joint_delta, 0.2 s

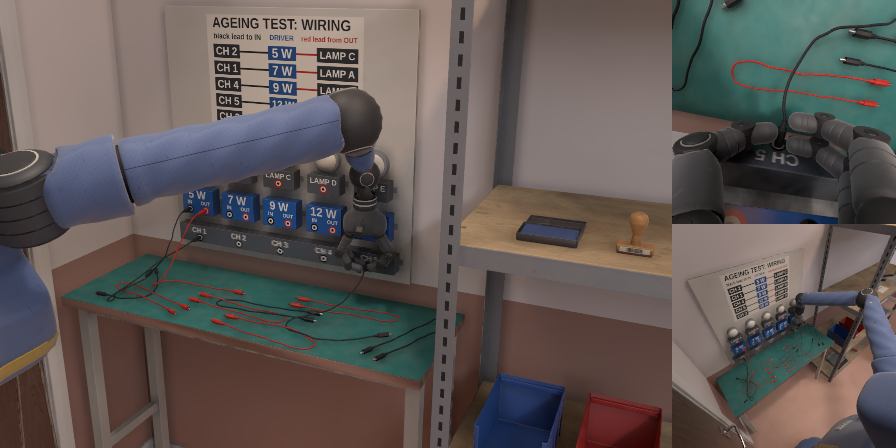R joints 107 48 -122 80 -67 12 23, 891 -489 110, 10 2 -100, -17 99 1, 10, tips 0 -18 159, 15 14 160, -15 14 160. Torso joints 686. Base. Camera -707 -1166 817, 86 41 -32, 43 -90 0

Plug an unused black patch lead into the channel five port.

R501501500502499500501515t500494500i500509501m500509500
